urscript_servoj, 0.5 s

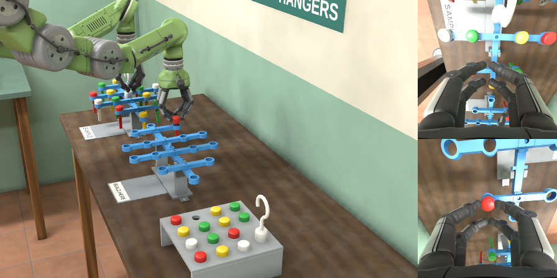R joints -34 42 14 41 140 119 -4, 559 130 969, -1 0 -100, -100 4 1, 20, tips 19 -17 147, 18 19 146, -18 9 144, -18 -7 144. L joints 19 -17 75 53 124 143 -74, 471 330 1010, -1 0 -100, 100 1 -1, 3, tips 18 9 147, 18 -9 147, -18 -10 147, -18 10 147. Torso joints 826. Base. Camera 76 -1335 1584, 34 84 -41, 93 -38 0
servoj([-0.5989, 0.7277, 0.2456, 0.7150, 2.4353, 2.0852, -0.0683]) # right
rq_move(214) # right
set_thumb([0.019, -0.017, 0.147]) # right
set_index([0.018, 0.019, 0.146]) # right
set_middle([-0.018, 0.009, 0.144]) # right
set_ring([-0.018, -0.007, 0.144]) # right
servoj([0.3232, -0.3016, 1.3051, 0.9176, 2.1631, 2.4880, -1.2883]) # left
rq_move(249) # left
set_thumb([0.018, 0.009, 0.147]) # left
set_index([0.018, -0.009, 0.147]) # left
set_middle([-0.018, -0.010, 0.147]) # left
set_ring([-0.018, 0.010, 0.147]) # left
set_torso([0.826])
set_base([0.000, 0.000, 0.0000])

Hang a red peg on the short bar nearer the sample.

servoj([-0.5994, 0.7326, 0.2311, 0.7114, 2.4479, 2.0615, -0.0546]) # right
rq_move(205) # right
set_thumb([0.019, -0.020, 0.147]) # right
set_index([0.018, 0.021, 0.147]) # right
set_middle([-0.018, 0.012, 0.144]) # right
set_ring([-0.018, -0.009, 0.144]) # right
rq_move(250) # left
set_middle([-0.018, -0.009, 0.147]) # left
